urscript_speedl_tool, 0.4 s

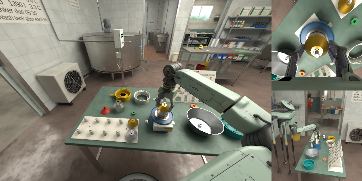R 181 423 414, 0 100 0, -72 0 69, 74. Base. Camera 587, 0 58 81, 100 0 0

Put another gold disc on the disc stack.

speedl(in_tool([0.000, 0.000, 0.067, 0.00, 0.00, 0.00]), a=5)
rq_move(110)
set_base([0.000, 0.000, 0.000])
